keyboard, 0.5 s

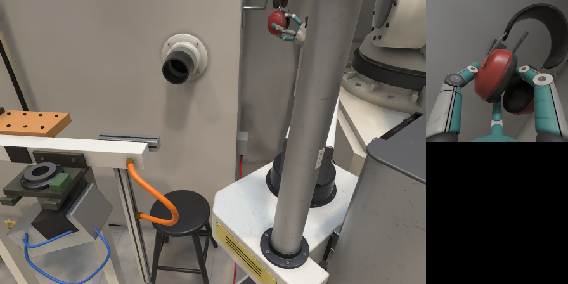R 289 272 1383, -86 -29 42, 42 5 90, 59, tips 0 -43 154, 29 18 147, -31 17 147. Camera 1495, -1 54 84, 100 1 0

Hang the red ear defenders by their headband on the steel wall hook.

> d6 f2 w19 i3 q2 l2 x15
